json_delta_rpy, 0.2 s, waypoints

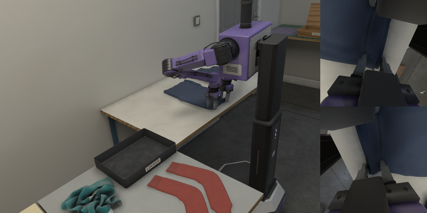R 218 -88 16, 12 1 -99, 98 -13 12, 39. L 236 45 16, 11 -4 -99, -98 13 -12, 41. Base. Camera -568 1488 900, 58 -67 -46, -78 -61 -10

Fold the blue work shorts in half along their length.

{"right": {"position": {"x": 2.6, "y": -0.4, "z": -2.3}, "rotation": {"roll": 0.0, "pitch": 0.2, "yaw": 0.0}, "grip": 0.32}, "left": {"position": {"x": 2.7, "y": 0.0, "z": -2.4}, "rotation": {"roll": -0.1, "pitch": 0.0, "yaw": 0.0}, "grip": 0.43}, "base": {"forward": 0.1, "left": 0.0, "turn_left": 0.0}}
